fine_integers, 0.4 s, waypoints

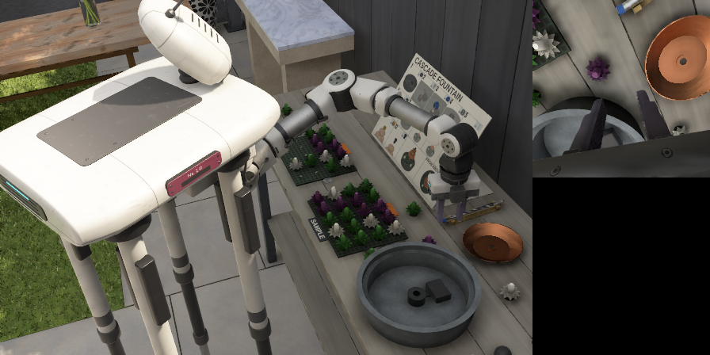R 530 -450 946, -1 1 -100, 73 -68 -1, 38. Base. Camera -524 -981 1959, 53 60 -60, 69 -72 -10
53024,-44952,94589,-28745,-12430,66,3821,0,0,0

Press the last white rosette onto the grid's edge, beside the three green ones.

50086,-59901,94165,-28738,-12663,-11,3821,-7,-2,0
